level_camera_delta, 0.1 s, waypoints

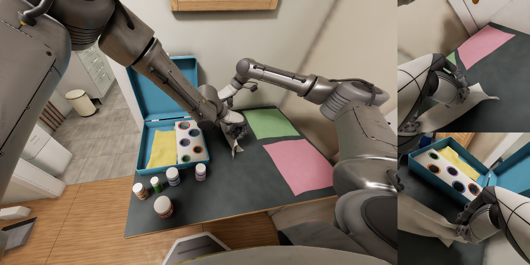R 126 433 555, 10 100 2, -98 10 -17, 0, tips 17 40 133, 26 53 135, 8 56 137, -11 51 131. L 153 433 388, 9 100 2, -98 10 -17, 0, tips 20 -54 129, 24 -69 133, 6 -47 133, -11 -57 131. Base. Head -12 46. Camera 542, 0 72 69, 100 0 0

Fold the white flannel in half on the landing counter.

R483514496501500493500t501518493i496489495m498490495 L483515495500500498500t500494498i499503500m500502499r500499500 B500500500 E499500
